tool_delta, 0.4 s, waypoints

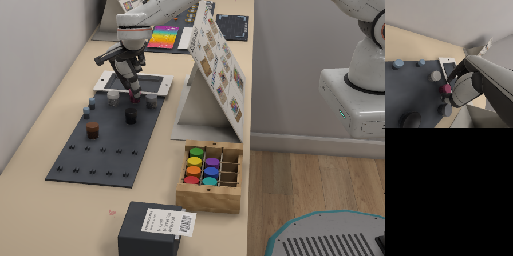R -158 807 1681, 23 96 19, -50 -5 86, 23, tips 21 36 177, 22 97 178, 9 62 105, -14 57 94, -30 56 84. Base. Camera 859, 1 49 87, 100 -2 0

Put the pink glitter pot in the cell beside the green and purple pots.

R500500502500500500493t500506500i499496500m500499500r500501499l500500500 B500500500
